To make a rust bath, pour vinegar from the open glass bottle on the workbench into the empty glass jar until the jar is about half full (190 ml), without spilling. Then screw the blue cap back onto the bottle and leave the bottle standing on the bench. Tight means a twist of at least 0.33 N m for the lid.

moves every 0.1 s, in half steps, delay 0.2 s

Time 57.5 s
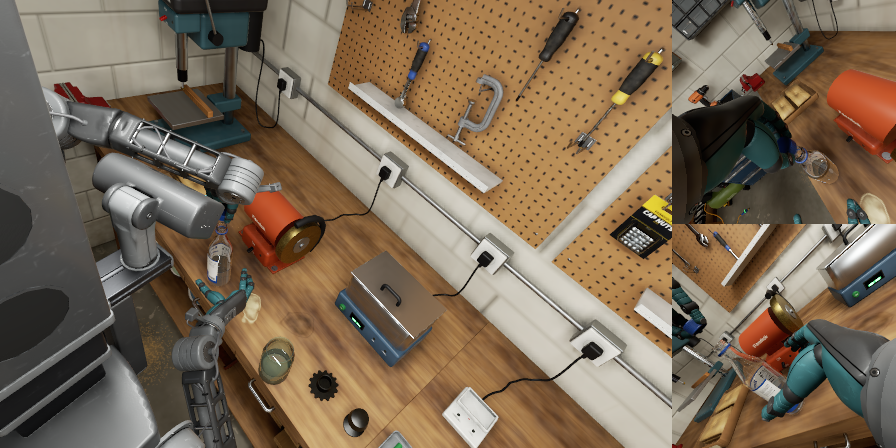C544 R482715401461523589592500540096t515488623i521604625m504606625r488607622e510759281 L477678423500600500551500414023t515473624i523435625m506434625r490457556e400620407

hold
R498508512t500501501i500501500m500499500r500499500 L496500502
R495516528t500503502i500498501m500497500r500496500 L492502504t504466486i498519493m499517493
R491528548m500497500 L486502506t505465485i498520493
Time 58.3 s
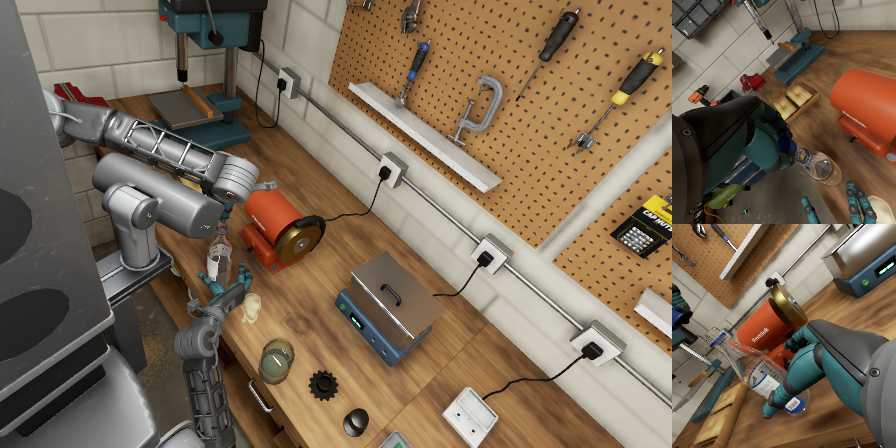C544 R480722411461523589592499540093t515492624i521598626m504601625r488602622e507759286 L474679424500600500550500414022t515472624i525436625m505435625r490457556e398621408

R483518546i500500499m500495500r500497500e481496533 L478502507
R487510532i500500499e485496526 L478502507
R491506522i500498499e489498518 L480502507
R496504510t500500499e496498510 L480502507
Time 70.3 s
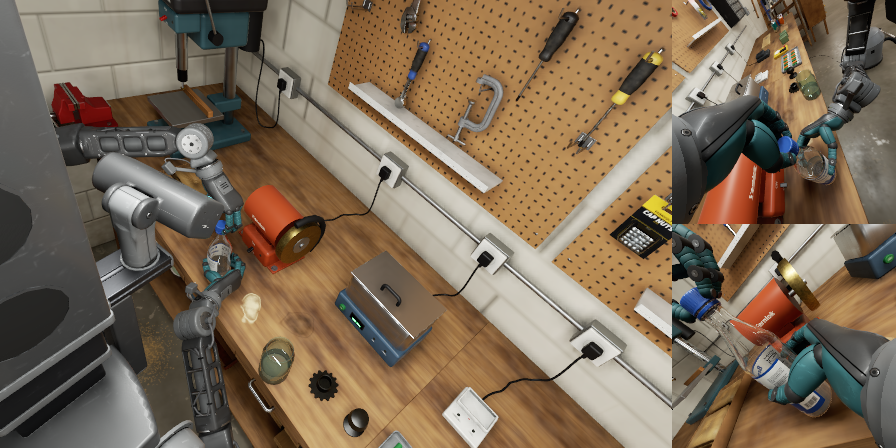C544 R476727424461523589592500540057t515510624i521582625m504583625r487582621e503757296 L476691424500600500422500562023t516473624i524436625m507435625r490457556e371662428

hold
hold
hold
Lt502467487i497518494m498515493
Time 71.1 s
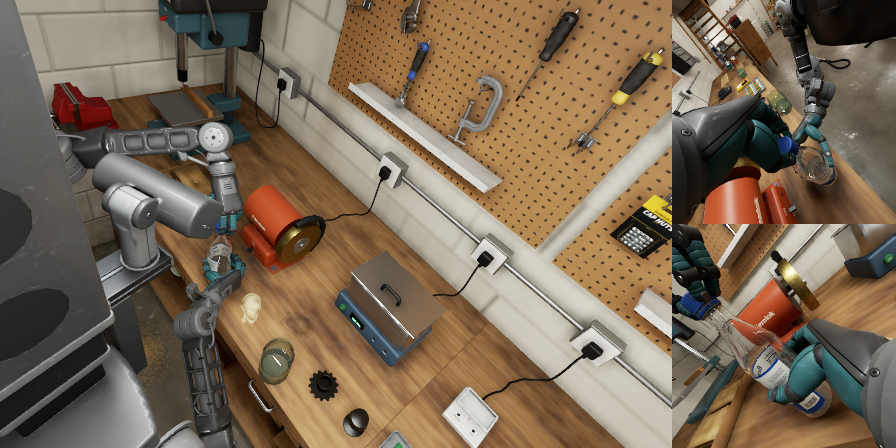C544 R476727424461523589592500540057t515510624i521582625m504583625r487582621e503757296 L476691424500600500449500586024t516474624i524435626m506435625r490457556e383665431

Lt500508500i500491500m500490500r500501503
Lt499506500i500491499r500503506
Lt499503500i500495500m499496500r500503507
Lr500501506
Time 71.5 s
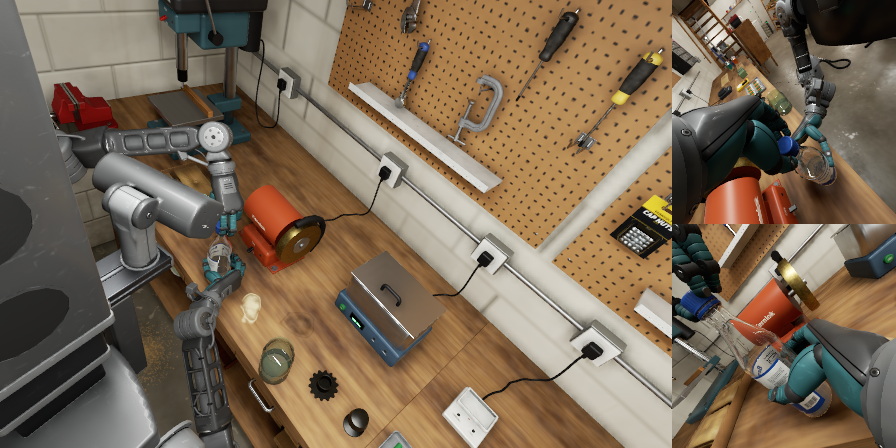C544 R476727424461523589592500540057t515510624i521582625m504583625r487582621e503757296 L476691424500600500449500586038t516480624i524428626m507427625r490458557e383664431

L500502500500468500500r500500504e470492493
L500502500500426502500t500499500i500501500m500501500
L498500500500396502500
L500500498500390500500r500500501
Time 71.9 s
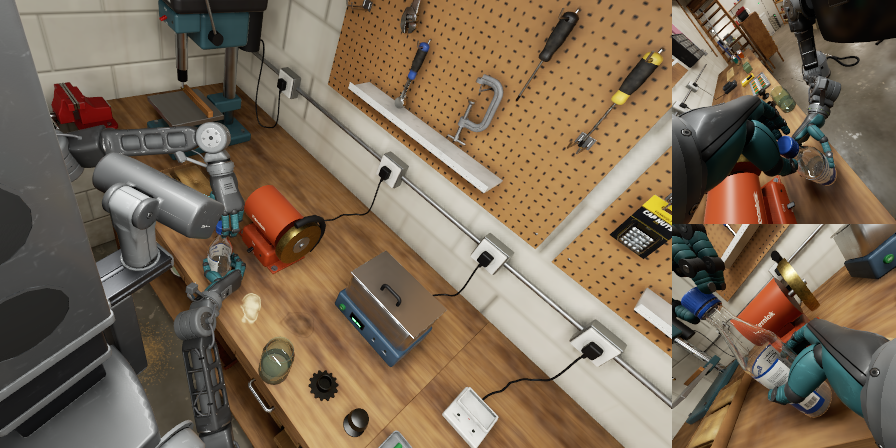C544 R476727424461523589592500540057t515510624i521582625m504583625r487582621e503757296 L477691424500600500438500578042t515482624i524425626m506425625r490460565e381664430

L500500498500392500500e437478474
L500500500500396500500
L500500500502400500500i500501500
L500502500502400500500
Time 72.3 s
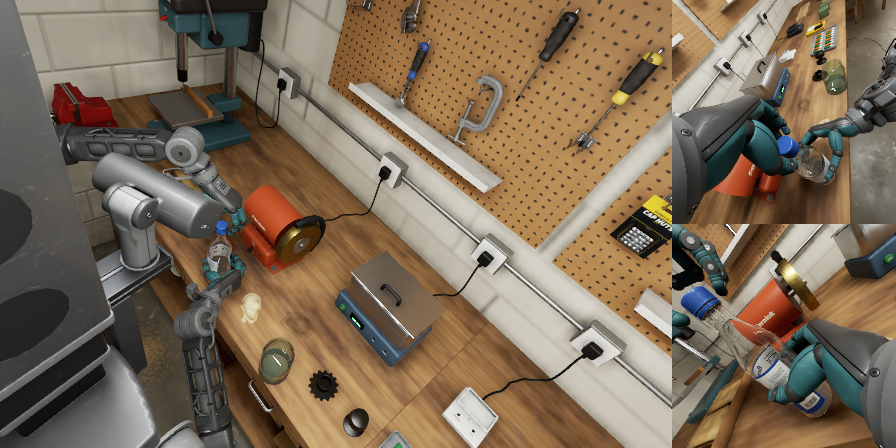C544 R476727424461523589592500540057t515510624i521582625m504583625r487582621e503757296 L476691424499600500401499515041t515481624i524425626m506426625r490460566e366661426

L500500500500398500500e514460492
L500498500500396502500
L502498500500392502500t500499500i500501500
L502500500502388502500m500501500e578438500
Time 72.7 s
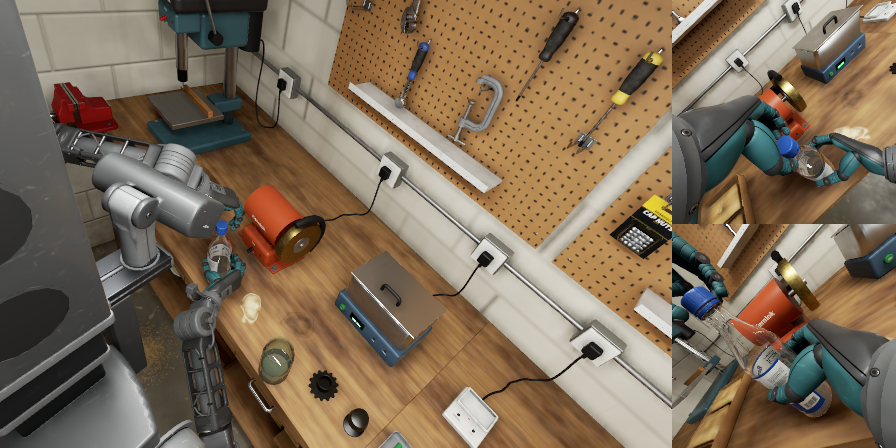C544 R476727424461523589592500540057t515510624i521582625m504583625r487582621e503757296 L476691424500600499420499440040t515481624i524426626m506426625r490460566e366652423

L500500500502386502500
L500498500502386502500e602440491
L500498500500390502500
L500498498500424502500
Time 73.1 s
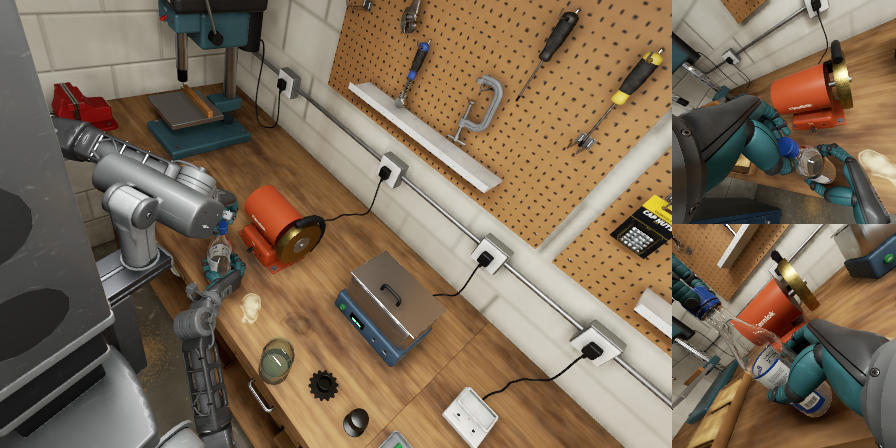C544 R476727424461523589592500540057t515510624i521582625m504583625r487582621e503757296 L476691424501600500475500403039t515480624i524427626m506426625r490460566e378644423

hold
L500502498500494502500
L500502500500500502500t500496500i500506500m500505500
Lt500495500
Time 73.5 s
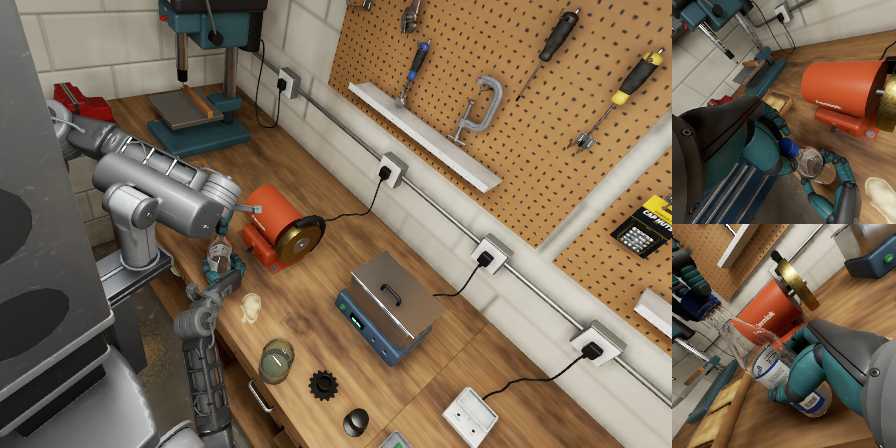C544 R476727424461523589592500540057t515510624i521582625m504583625r487582621e503757296 L476690424501600500518500402039t515480624i524427626m506427625r490460566e392638422

Li500507500m500505500
Lt499496500i500507500m500505500
Lt499501500i500507500m500505500
Lt500501500i499502499m500505500
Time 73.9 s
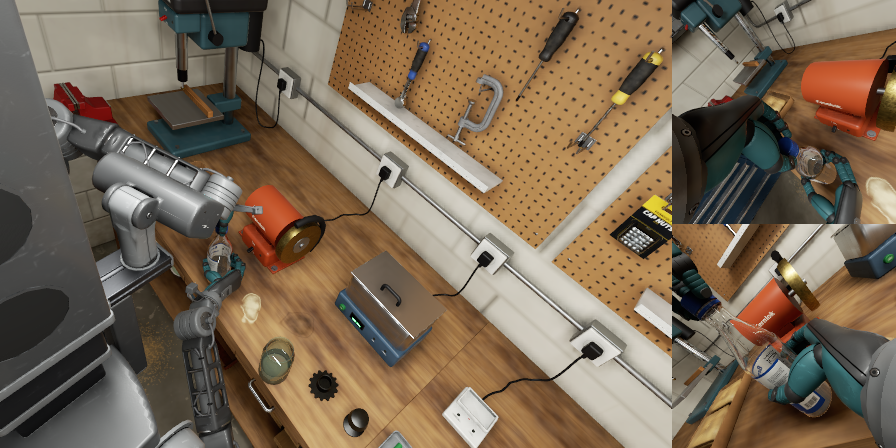C544 R476727424461523589592500540057t515510624i521582625m504583625r487582621e503757296 L476691424500600500518500402029t515477625i524434626m506432625r490460566e392638422

Lt500493499i499505499m500502499
Lt502476494i498510497m500507497r500500498
Lt503464487i497517494m499513494r500500497
Lt504462484i497521492m499517492r500500497
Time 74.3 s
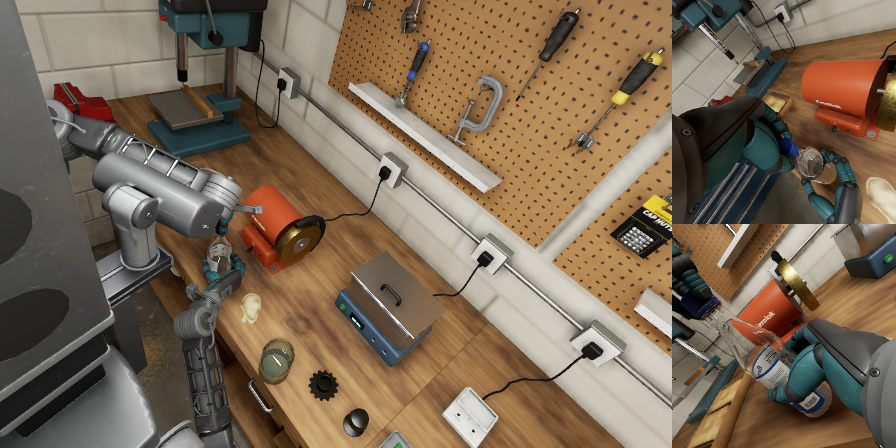C544 R476727424461523589592500540057t515510624i521582625m504583625r487582621e503757296 L476691424500600500518500402026t515477625i524437626m506436625r490460566e392638422

L500500500500504500500t504462484i496522491m499518491r500500497
L500500500500540500500i496522491r500500497e464508503
L500500500498580500500t504469488i496519493m499515493r500500497
L498502500498606498500t503471490i498518494m500513495r500500497e400544509
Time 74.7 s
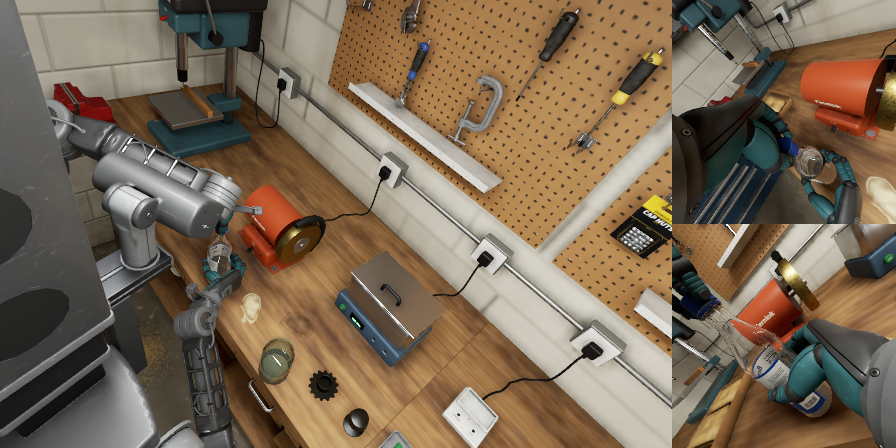C544 R476727424461523589592500540057t515510624i521582625m504583625r487582621e503757296 L477691424500600500515500401023t515474624i523437626m506436625r490460562e392638422

L500502500498614498500t503468488i497519493m500515494r500499497
L500502500500614498500t503464485i496521492m500516493
L500500500500610498500t504462484i495522491m499518492r500499498e422560500
L498500500498606498500r500499499
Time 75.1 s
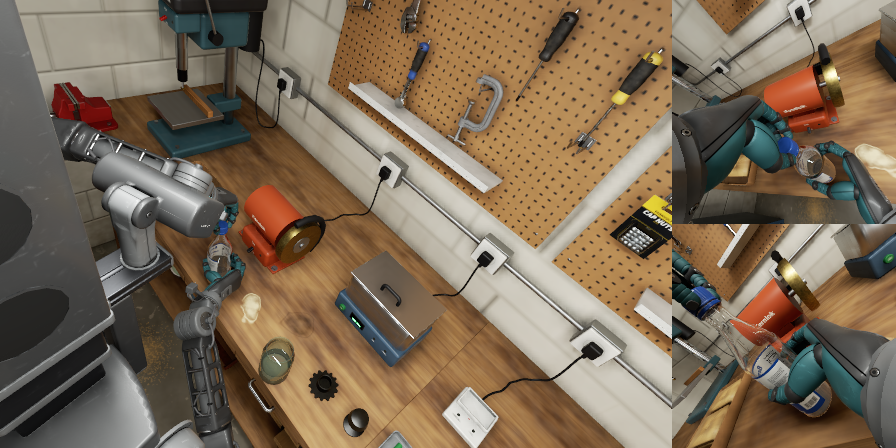C544 R476727424461523589592500540057t515510624i521582625m504583625r487582621e503757296 L477691424499600500446499416023t515474624i525437626m506436625r490459558e376645423

L498500500498604498500r500499499
Rt503540490r501494500 L500500502498600496500
L500500500498600496500
L500498500498588498500t496462484m500514493r500499499e517546519
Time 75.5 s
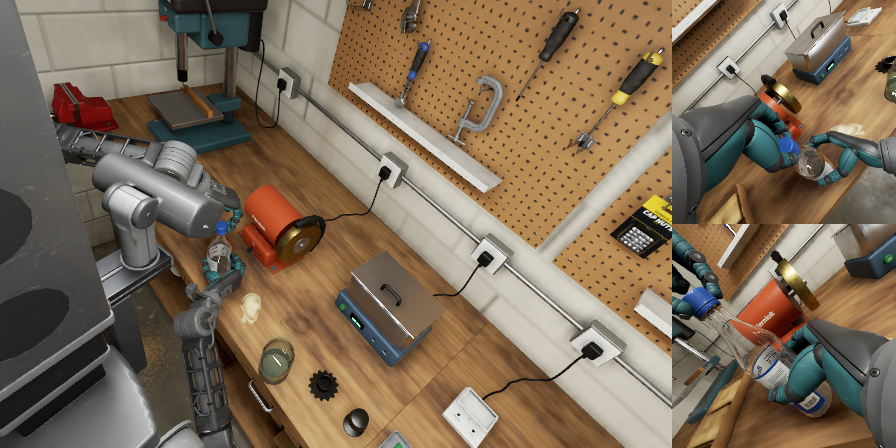C544 R476727424461523589592500540057t515510624i521581625m504582625r487582621e503757296 L476691424499600500404499473022t520474624i523436626m505438625r490458556e364656424

L500498500498556498500
Lt488464484i497526490m501512494
hold
Lt485466484i499528489
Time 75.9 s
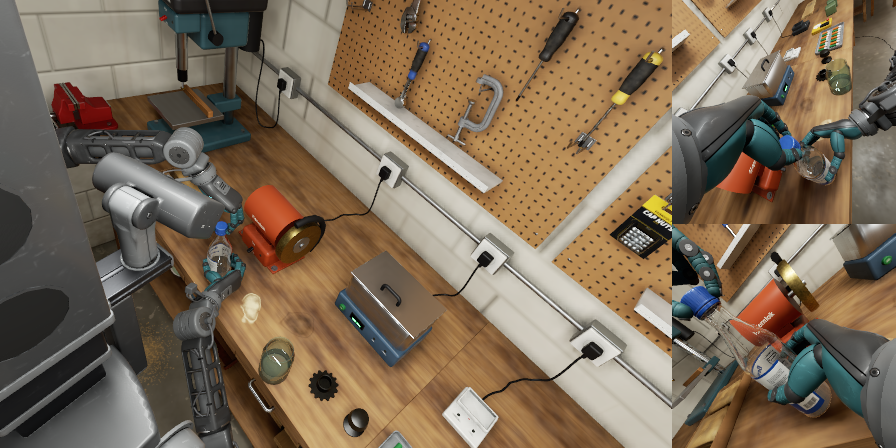C544 R476727424462523590592499539057t515510625i521581625m504582625r488582622e503757296 L476691424500600499402500521020t527471624i521434627m504440624r490457555e366664427

Lt485464484i501529489m501513493
L498498500500516500500t485460480i496528488m501516491
L498498500500534500500i491519492m501520490
L500500502500534500500i496522490m501522489
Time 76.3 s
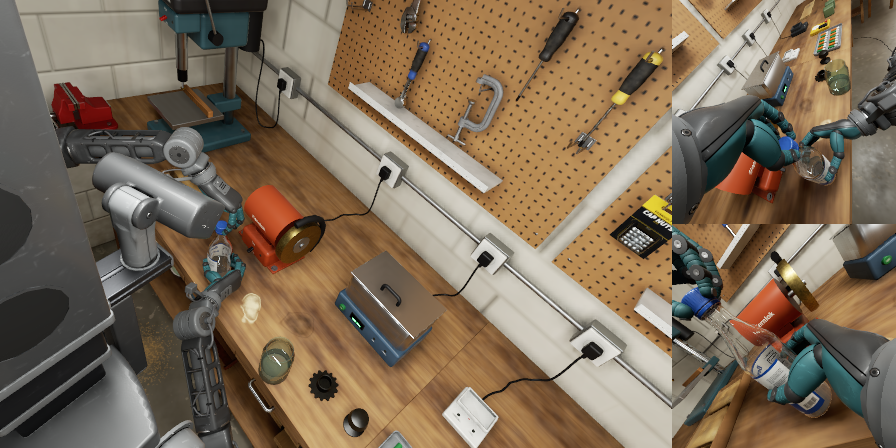C544 R476727424462523590592499539057t516510625i521581625m504582625r488582622e503757296 L476691424500600499402500521018t522471624i527440626m504437625r490457555e366664427

L502500502500520500500
L500500502t499466483i498511495m494526488
Rt494538490i500475495r501495500 Lt510478489i499506498m495515493
Lt506516508i504484508m497497503r500501503
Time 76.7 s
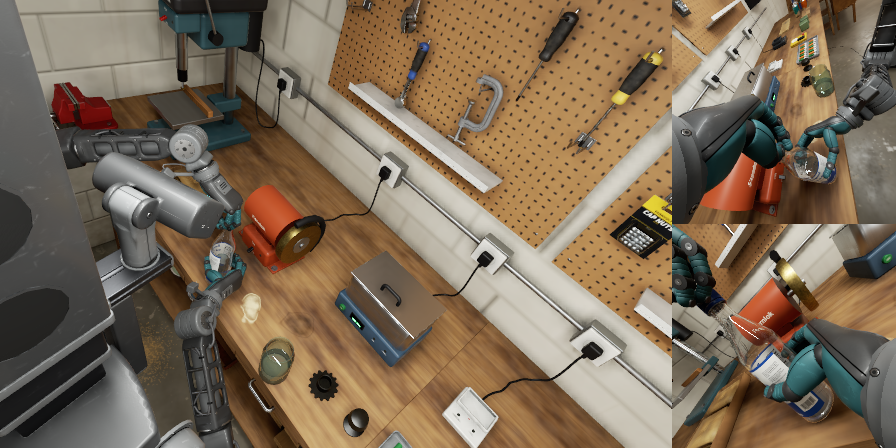C544 R477727425462523589592501539056t522511625i520583626m503582625r488580622e503757296 L476691424500600500408500538000t509451617i521458618m510444622r490457555e369665428

Rt492538490 Lt505523507i503477507m498489502r500502508
Lt504533506i503466506m500481502
Rt491538490 Lt503525502i502476502m500478501r500501506
Li502485500m499480500r500501504
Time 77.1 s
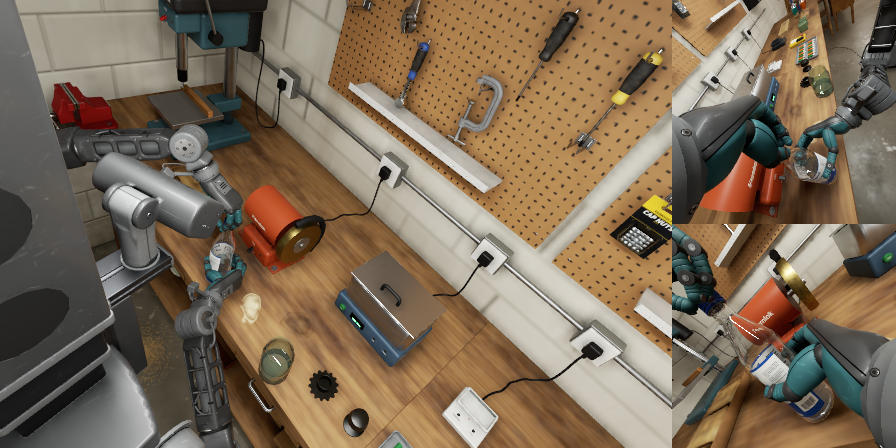C544 R477727425461523589592501540056t520511624i519583625m503582625r488580622e503757296 L476691424500600500408500539023t513473624i522435626m507434625r490459562e369665428

Ri501479496m501488498 Lm500493500
Lt501501500m500501500
hold
hold
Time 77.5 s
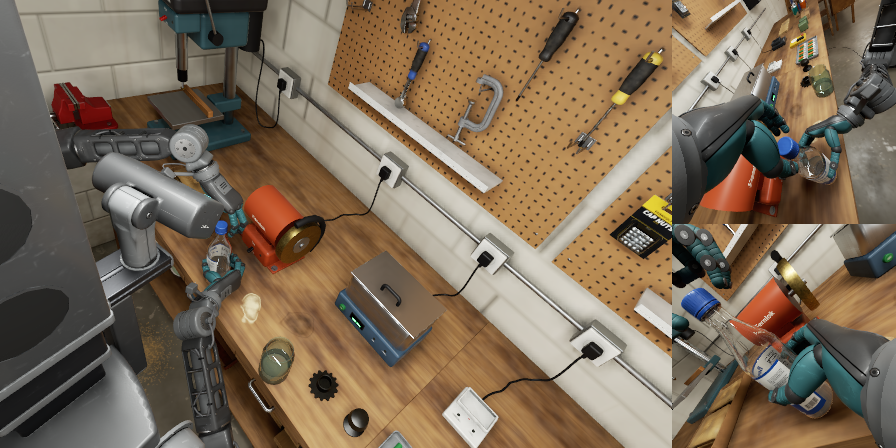C544 R476727424461522589592500540057t513509624i521580625m504582625r489582622e503757296 L476691424500600500408500539051t515486624i524421626m506419625r490460566e369665428

hold
hold
L500500500500466500500t500498500i500501500
L498502500502432502500t500492499i499504499m500503499r500500499
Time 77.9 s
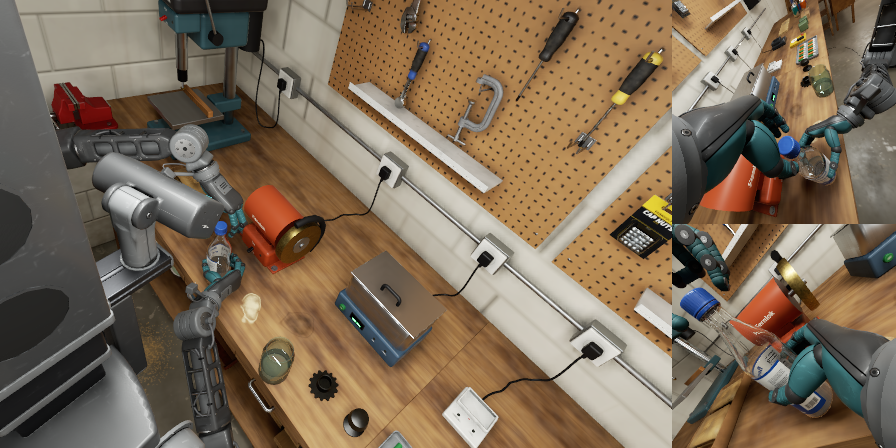C544 R476727424461522589592500540057t513509624i521580625m504582625r489582622e503757296 L476691424500600500408500539050t515486624i524421626m506421625r490460566e369665428

Rt500541490i500480497r500494499 L496500498502412502500t500496500i500505500m500505500r499500500
L498500498500418500500t500493500i500504500m500504500r500500499
L500498498500446498500t500501500i500501500r500500501
hold
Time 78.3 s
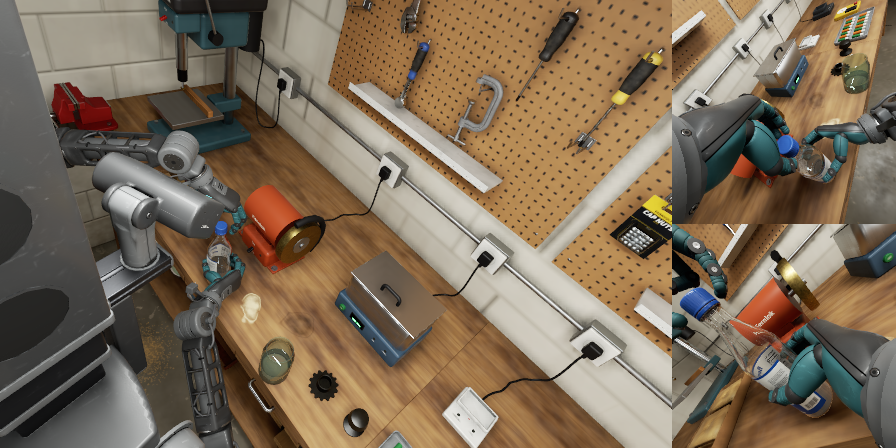C544 R476727424461522589592500540057t514509624i521580625m504582625r489582622e503757296 L476691424499600500400499495041t515480624i524425625m506424625r490460566e365664426

L502500500500496500500t500503500
Rt501541490 Lt500497500i500504500m500504500
hold
Lt500496500i500504500m500504500
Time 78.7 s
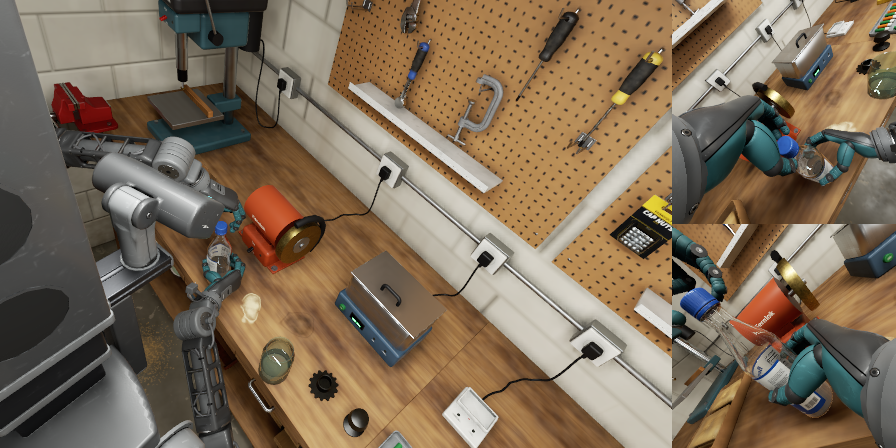C544 R476727424461522589592500540057t514509624i521580625m504582625r489582622e503757296 L476691424500600500402500478041t515481624i524425625m506425625r490460566e363662425

Lt500497500i500504500m500504500
Lt500497500i500504500m500504500
Lt500497500i500504500m500504500
Rt502541490r499494499 Lt500497500i500504500m500504500
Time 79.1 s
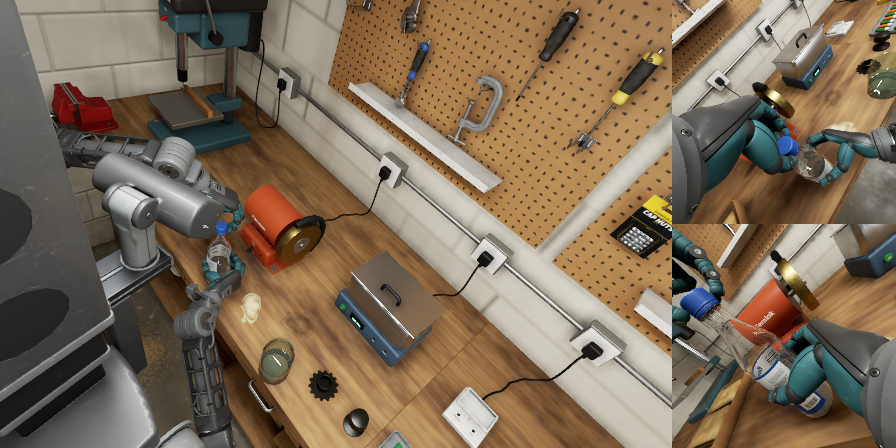C544 R476727424461522589592500540057t514509624i521580625m504582625r489582622e503757296 L476691424500600500402500479030t515476624i524431625m506431625r490460567e364662425

Lt500501500i500504500m500504500
Lt500496499i500502499m500502499r500500499
Lt501485496i499506498m500505497r500500497
Lt502476493i498510497m500509496
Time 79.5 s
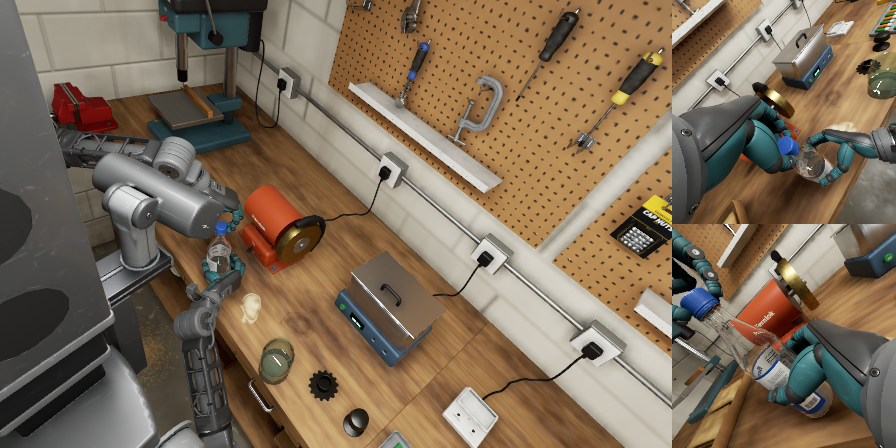C544 R476727424461522589592500540057t514509624i521580625m504582625r488582622e503757296 L476691424500600500402500479027t515476624i524434626m506434625r490460566e364662425

Lt502475492i498511497m500510496r500500497
L500498500500504500500i498512497m500511496r500500497
L500498500500528500500i498513496m499512496r500500497
L500498500500552500500r500500497e504510504
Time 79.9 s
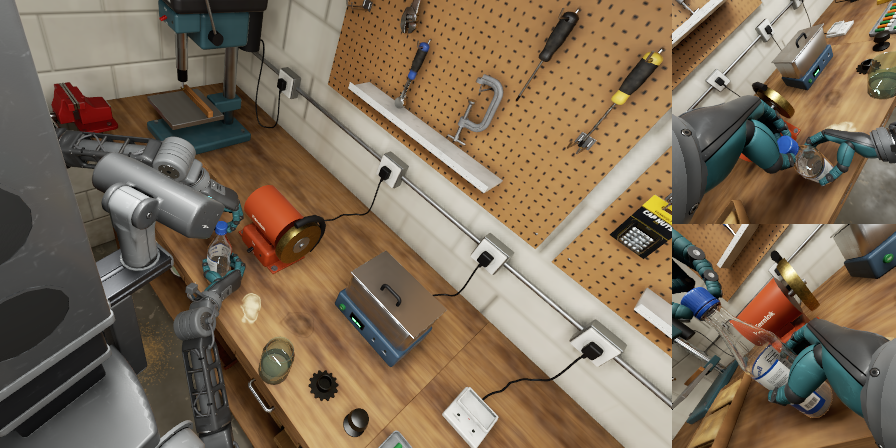C544 R476727424461522589592500540057t514509624i521580625m504582625r488581622e503757296 L476691424500600500402500479024t515473624i524434625m506434625r490460563e364662425

L500500500500568498500r500499497
Rt503541490i499480497m501488499 L500498498500566498500
L500498498500544500500t495476492m501508496r500499497
hold
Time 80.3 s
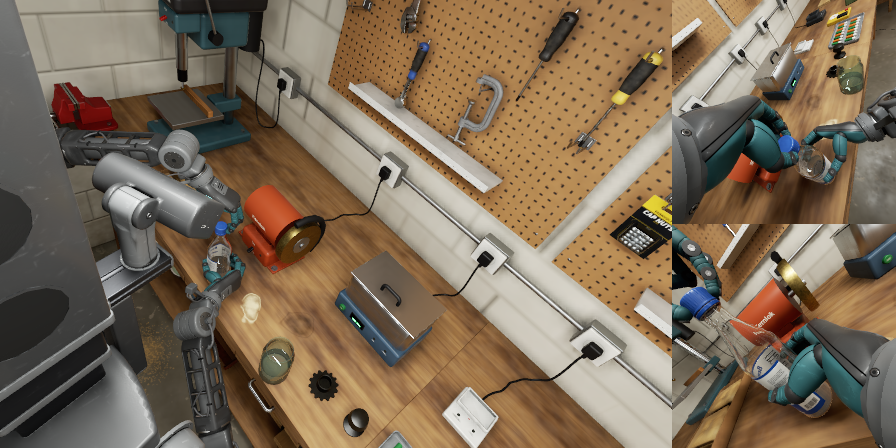C544 R476727424461522589592500540056t514509624i521580625m504581625r488581622e503757296 L476691424500600500401500514023t521473624i523433625m505437624r490459559e365664426

Lt491477493i499515496r500499498
L500498500500502500500
Lt490478492r500499499
hold
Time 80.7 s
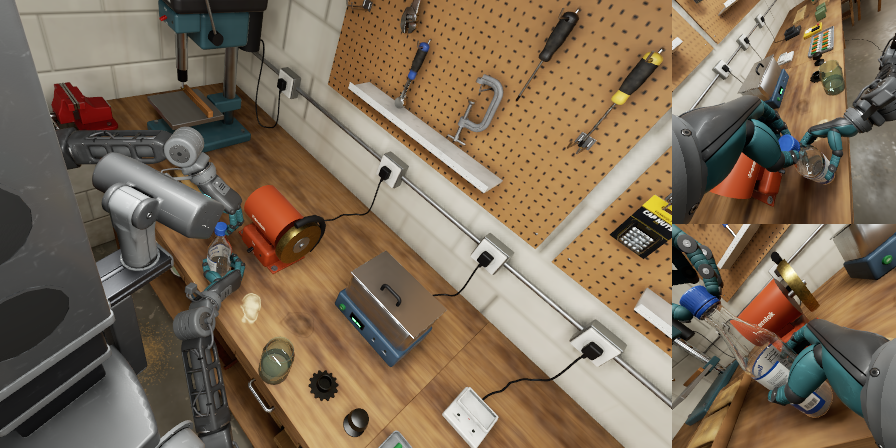C544 R476727424462523590592499540056t515509624i521579625m505581626r488582621e503757296 L476691424500600500403500526023t522472624i523432626m505436624r490458556e367665427

L498500500500514500500t489478492
L498500500500536500500e518502507
L500500500498542500500t489478492
L500500500498526500500
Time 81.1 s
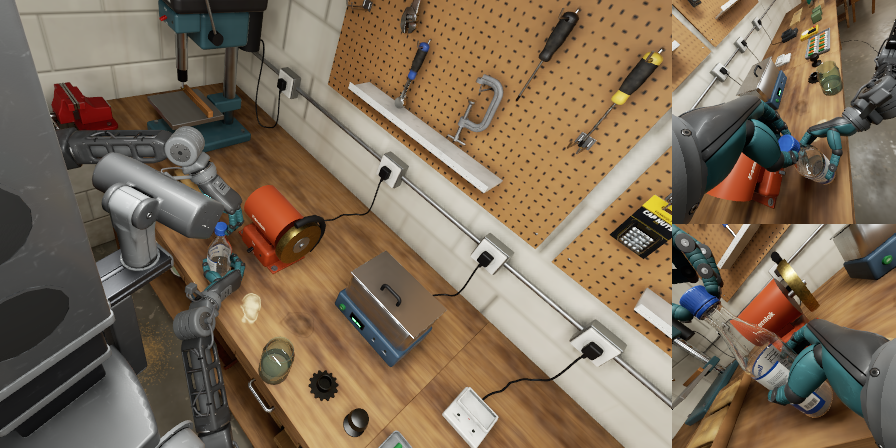C544 R476727424462523590592499539056t515509624i521579625m505581626r488582621e503757296 L476691424500600500405500532023t520472624i523432626m505436624r490457555e367666427

L498500500500510500500t488478492i499516495m501508497
L498498498
Lt486478492
L500500498500504500500
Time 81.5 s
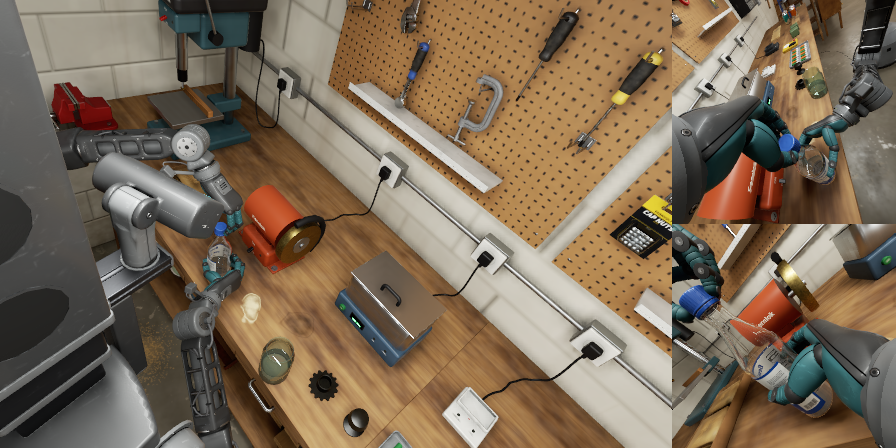C544 R476727424462523590592499539055t515509624i521579625m505581626r487582621e502757296 L476691424500600500411500545023t521472624i523432626m506437624r490457555e370666428

L500500500500514500500
L500500500500524500500
hold
Rt505541490i499483497m499489498 Lt502483494i498518494m500507498
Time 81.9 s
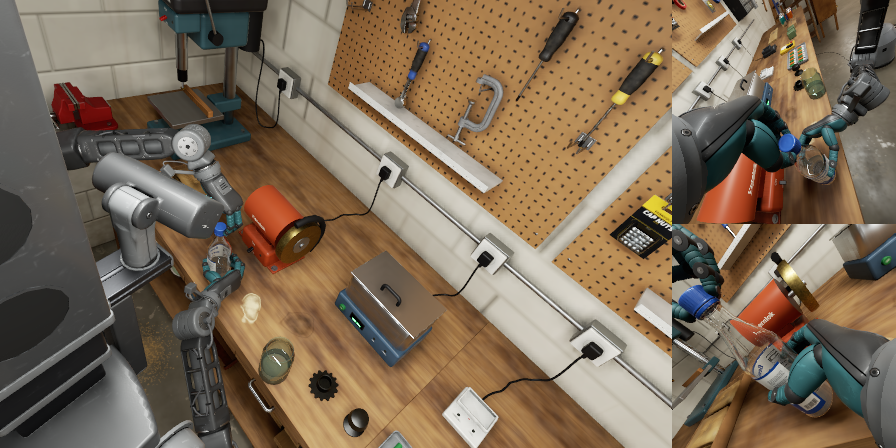C544 R476727424462522590592499539055t514509624i521578625m505581626r488582621e502757296 L476691424501600500415500552016t507467622i524433625m506440623r490457555e371667429

L498498500500502502500t513487496i498514496m499506498
R506502500498500502500
Li498514496m499505498
L498500498500500500500t511487496
